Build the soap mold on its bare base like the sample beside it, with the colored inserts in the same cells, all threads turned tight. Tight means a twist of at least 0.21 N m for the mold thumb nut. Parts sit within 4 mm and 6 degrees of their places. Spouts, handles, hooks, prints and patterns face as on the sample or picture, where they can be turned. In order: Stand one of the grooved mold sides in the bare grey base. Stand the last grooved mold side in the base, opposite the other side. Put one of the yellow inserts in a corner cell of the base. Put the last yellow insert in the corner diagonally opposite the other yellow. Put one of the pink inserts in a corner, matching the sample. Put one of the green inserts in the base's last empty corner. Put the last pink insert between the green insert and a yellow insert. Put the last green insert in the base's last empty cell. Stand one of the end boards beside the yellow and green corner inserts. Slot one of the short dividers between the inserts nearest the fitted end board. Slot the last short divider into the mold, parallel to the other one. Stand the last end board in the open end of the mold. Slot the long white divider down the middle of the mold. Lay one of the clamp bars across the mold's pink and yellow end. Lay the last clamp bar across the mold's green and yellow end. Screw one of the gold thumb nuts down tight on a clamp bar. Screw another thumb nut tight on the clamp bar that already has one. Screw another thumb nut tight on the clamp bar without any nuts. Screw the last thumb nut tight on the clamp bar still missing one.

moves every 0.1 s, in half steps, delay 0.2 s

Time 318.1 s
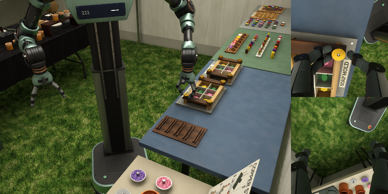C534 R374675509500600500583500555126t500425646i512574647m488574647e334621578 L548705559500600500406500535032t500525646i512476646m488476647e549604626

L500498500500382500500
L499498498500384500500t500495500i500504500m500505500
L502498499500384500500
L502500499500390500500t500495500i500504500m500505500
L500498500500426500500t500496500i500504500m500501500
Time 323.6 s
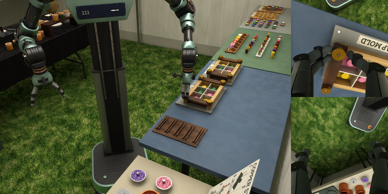C534 R374675509500600500583500555126t500425646i512574647m488574647e334621578 L549705559500600500516500599032t500525645i512476646m488476646e549604626

L498500501500390500500t500496499i500503500m500503500
L498498501500418500500t500499500i500500501m500501500
L498498501500458500500t500499500i500501500m500501500
L500498500500518500500t500486495i500511497m500511497
L500500500500572500500t500474489i500520493m500520493
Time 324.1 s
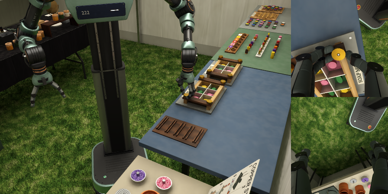C534 R374675509500600500583500555126t500425646i512574647m488574647e334621578 L549705559500600500434500575026t500521645i512478647m488479646e549604626

L500500500500604500500t500470484i500524490m500524490
L500498500500612500500t500476489i500519493m500517493
L500498500500614500500t500477489
L500498500500612500500t500476489i500520492m500518493
L500498500500612500500t500479490i500517493m500515494
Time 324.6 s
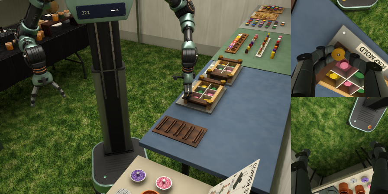C534 R374675509500600500583500555126t500425646i512574647m488574647e334621578 L549705559500600500511500599019t500518645i512481646m488483646e549604626

L499498498500610500500t500477490i500519493m500517494
L499498498500612500500t500480491i500517494m500515494
L499498498500610500500t500479490
L497498499500614500500t500476488i500520492m500517493
L497498499500612500500t500479490i500517493m500515494
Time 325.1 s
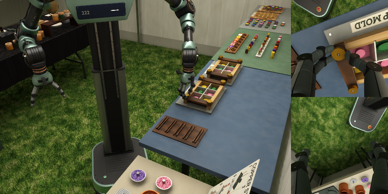C534 R374675509500600500583500555126t500425646i512574647m488574647e334621578 L549705559500600500590500544019t500518645i512481646m488483646e549604626

L497498499500612500500
L498498501500612500500t500476488i500520492m500517493
L498498501499614498500t500479490i500517493m500515494
L498498501499608498500t500480491i500516494
L498498501500578500500
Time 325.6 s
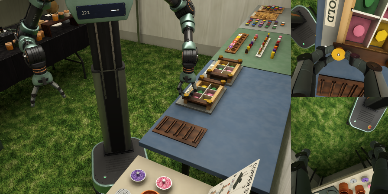C534 R374675509500600500583500555126t500425646i512574647m488574647e334621578 L549705558500600500590500456019t500518645i512481646m488483646e549605626

L498498501500538500500
hold
Lt500479490i500517493
hold
L499498503500498500500t500490497i500508498m500507498
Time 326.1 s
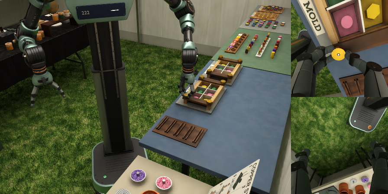C534 R374675509500600500583500555126t500425646i512574647m488574647e334621578 L549705558500600500561500421019t500518645i512481646m488483646e549605626

L499498503500496500500t500501500i500499500m500499500
L499498503500494500500t500502500i500498500m500498500
L500498500500492500500t500503500i500497500m500497500
L500498500500470500500i500497500m500497500
L501498502500442500500t500502500
L501498502500422500500i500499500
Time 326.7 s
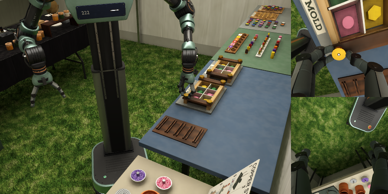C534 R374675509500600500583500555126t500425646i512574647m488574647e334621578 L549705558500600500565500424024t500521645i512479646m488481646e549605626

L499498503500416500500t500499500i500501500m500501500
L498500501500416500500t500496500i500505500m500504500
L498500501500416500500
L500498500500438500500t500496500i500505500m500504500
L499498503500468500500t500501500i500500501m500504500
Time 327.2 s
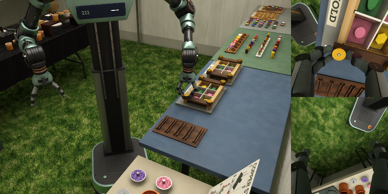C534 R374675509500600500583500555126t500425646i512574647m488574647e334621578 L549705559500600500598500478026t500522645i512478646m488480646e549605626

L499498503500504500500t500497499i500502499m500501499
L499500503500536500500t500485494i500511496m500510496
L500500500500560500500t500473488i500520492m500518493
L500498500500574500500t500469484i500524490m500523490
L498498501500578500500i500524490
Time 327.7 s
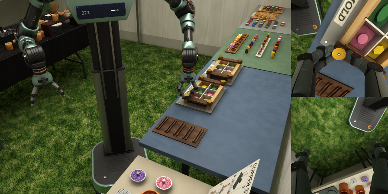C534 R374675509500600500583500555126t500425646i512574647m488574647e334621578 L549705558500600500600500490021t500520645i512481646m488483646e549605626

L498498501499578498500
L498498501499556498500i500525489
L501498502500526500500
L501498502
hold
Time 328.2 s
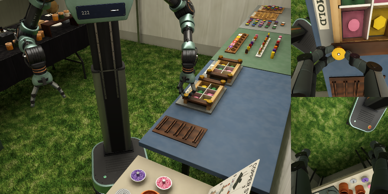C534 R374675509500600500583500555126t500425646i512574647m488574647e334621578 L549705558500600500578500438018t500518645i512481646m488485645e549605626

hold
L501498502499526498500
L501498502500562500500
L500498500500586500500
L500498500500590500500
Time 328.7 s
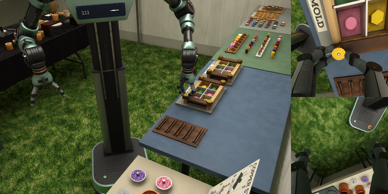C534 R374675509500600500583500555126t500425646i512574647m488574647e334621578 L549705558500600500561500421018t500518645i512481646m488485645e548605626

L501496502499568498500
L501498502499532498500
hold
hold
L503498501500498500500t500474487i500523490m500518492
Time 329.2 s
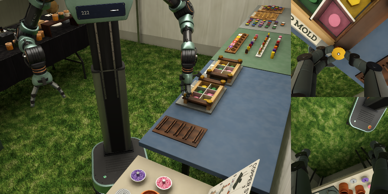C534 R374675509500600500583500555126t500425646i512574647m488574647e334621578 L548705558500600500521500402017t500518644i512481646m488485645e548606626

L503498501500494500500t500488495i500511496m500508497
L503498501500494500500t500501500i500499500m500499500
L503498501498488501500t500502500i500498500m500498500
L503498501500454500500t500503500i500497500m500497500
L503498501500416500500t500503500i500497500m500497500
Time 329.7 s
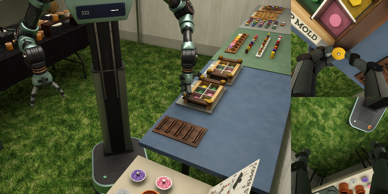C534 R374675509500600500583500555126t500425646i512574647m488574647e334621578 L549705558500600500524500403021t500519645i512480647m488484646e548606626

L503498501500398500500
L501498502500394500500t500502501i500504500m500499501
L501498502500392500500m500499501
L498498501500398500500
L498500501500434500500i500501500m500501500
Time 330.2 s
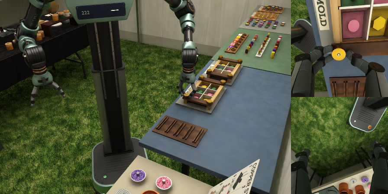C534 R374675509500600500583500555126t500425646i512574647m488574647e334621578 L549705558500600500591500458027t500523645i512479647m488479647e549605626

Lt500488496i500508497m500510497
L500498500500514500500t500476490i500517493m500519493
L500498500500544500500t500473488i500520492m500521492
L500498500500564500500i500520492
L500498500499576498500t500475488i500523491m500519492
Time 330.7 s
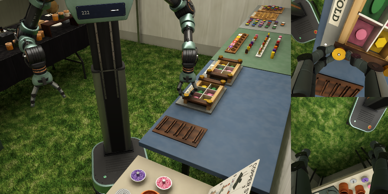C534 R374675509500600500583500555126t500425646i512574647m488574647e334621578 L549705558500600500597500477020t500520644i512482646m488483646e549605626

L501498502499580498500t500473486i500526488m500520491
L502498504500574500500i500528488m500518492
L502498504500550500500
hold
hold
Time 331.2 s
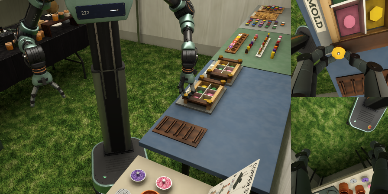C534 R374675509500600500583500555126t500425646i512574647m488574647e334621578 L549705558500600500565500424017t500518644i512481646m488486645e549605626

hold
L502498504500500500500t500486494i500515495m500509496
L502498506500496500500t500499500i500501500m500501500
L502496504502494499500t500501500i500499500m500498500
L502496504501496497500t500502500i500497500m500497500
L503496503499498498500t500503500i500496500m500497500
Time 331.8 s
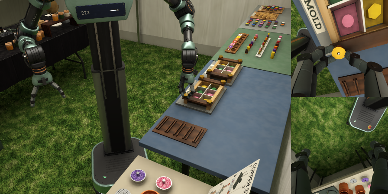C534 R374675509500600500583500555126t500425646i512574647m488574647e334621578 L549705558499600500564500423019t500519644i512480647m488486646e549605626

L502494504t500507500i500494500m500491500
L501486502t500508500m500489500
L502476499500498500500t500504501i500498500m500490500
L507472495501492502500i500499500m500496501
L518472490501482502500
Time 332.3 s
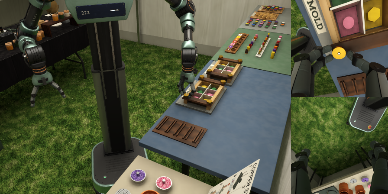C534 R374675509500600500583500555126t500425646i512574647m488574647e334621578 L549703558501600500566500425036t500527645i512474647m488475646e552602626

L542482476500458500500m500501500
L564492462500436500500
L580498453500420500500t500501500
L584500452500414500500
L582500453500416500500
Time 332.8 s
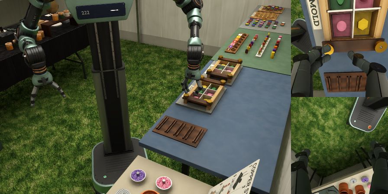C534 R374675509500600500583500555126t500425646i512574647m488574647e334621578 L558698554500600500585500447037t500527646i512473647m488473647e559597620

L574500458500424500500
L550500470499448498500
L526502485499470498500
L510500494
hold
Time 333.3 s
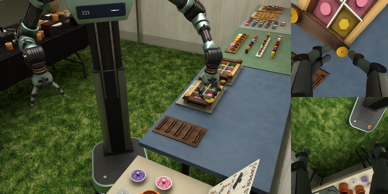C534 R374675509500600500583500555126t500425646i512574647m488574647e334621578 L577699542499600500599501512038t500528646i512473647m488473646e560603610

hold
L497498503500500500500
hold
L498500501
L500510500500494500500
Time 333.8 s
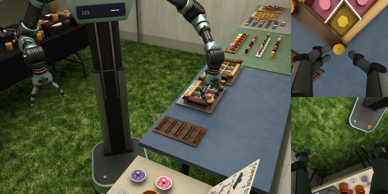C534 R374675509500600500583500555126t500425646i512574647m488574647e334621578 L579699542500600500598500518038t500528646i512473647m488473646e560604609

L501518502500490500500
L499522503499490498500
L498520501499494498500t500495500i500505500m500504501
L498516501t500489500i500511500m500511501
L498508501t500493498i500506498m500505499
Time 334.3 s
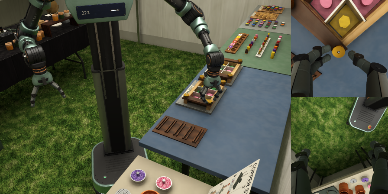C534 R374675509500600500583500555126t500425646i512574647m488574647e334621578 L579703542500600500597500523038t500528646i512473647m488473646e557607609

L499504503t500497500i500503500m500503500
Li500501500m500506500
Lt500501500i500499500m500504500
Lm500506500
Lt500490497i500507498m500507497
Lt500478492i500516495m500515494
Lt500479492
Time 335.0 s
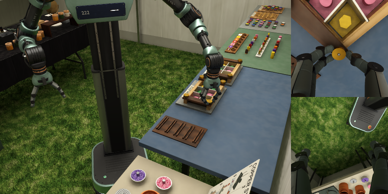C534 R374675509500600500583500555126t500425646i512574647m488574647e334621578 L579705542500600500597500524025t500522645i512479646m488482647e555610608

L498498501500504500500t500480491i500514495m500516493
L498498501500530500500t500479490i500516494m500518492
L498498501500560500500t500478490
L499498503500574500500t500477490i500518493m500519492
L500498504500572500500t500475488i500522491m500517493
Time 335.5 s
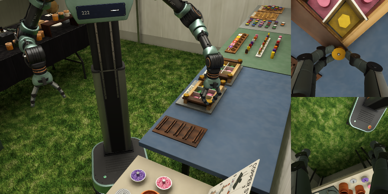C534 R374675509500600500583500555126t500425646i512574647m488574647e334621578 L579705541500600500599500515020t500519645i512481646m488483647e555610608

L500498504502548499500t500473486i500526489m500518492
hold
L499498507499506498500
hold
L499498507500502500500
